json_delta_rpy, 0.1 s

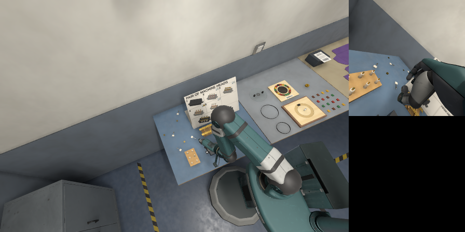R 311 -304 120, 23 -29 -93, 56 -74 37, 10, tips 17 29 106, 17 65 108, 6 44 74. Base. Camera 409 46 1205, 6 -50 -87, -98 12 -13

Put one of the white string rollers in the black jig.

{"arm": {"position": {"x": -4.3, "y": 8.4, "z": -1.7}, "rotation": {"roll": 0.0, "pitch": -0.2, "yaw": 0.2}}}
